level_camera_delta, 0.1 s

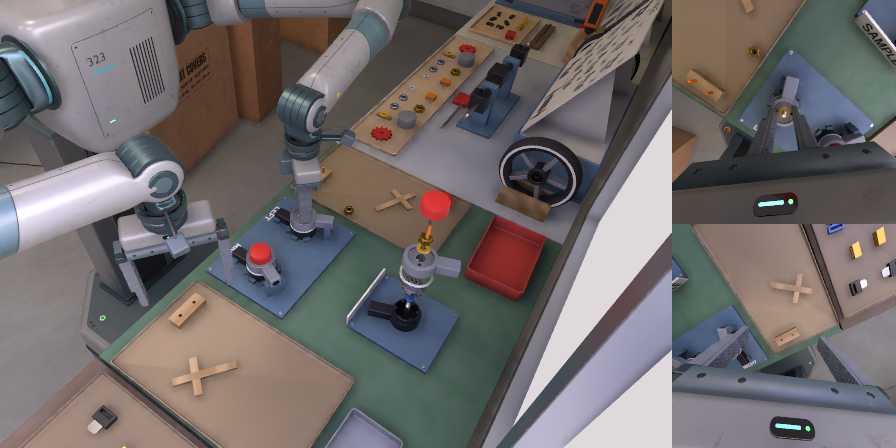R -221 694 483, 0 100 0, -94 0 -33, 128. L -38 770 736, 0 100 0, 22 1 -97, 29. Base. Camera 1642, 3 74 67, 100 -4 0

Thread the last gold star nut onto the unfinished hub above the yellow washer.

R500500500 L500498500500500500507 B500500500
